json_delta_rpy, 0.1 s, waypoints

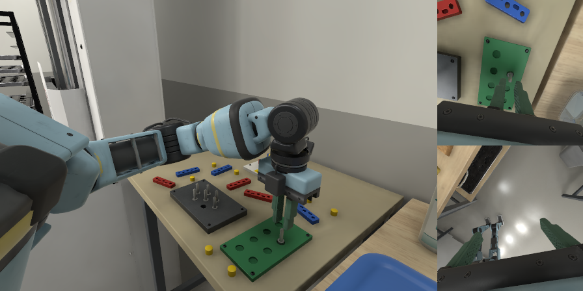R 415 -379 296, 0 0 -100, 0 -100 0, 110. L 445 401 67, -1 0 -100, 58 -81 0, 17. Base. Camera 317 -4 388, 0 93 -36, 100 -1 -2

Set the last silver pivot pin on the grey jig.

{"right": {"position": {"x": 0.1, "y": -0.1, "z": -0.2}}, "left": {"position": {"x": 0.0, "y": 0.0, "z": -12.9}, "rotation": {"roll": 0.2, "pitch": -0.8, "yaw": -0.2}}}
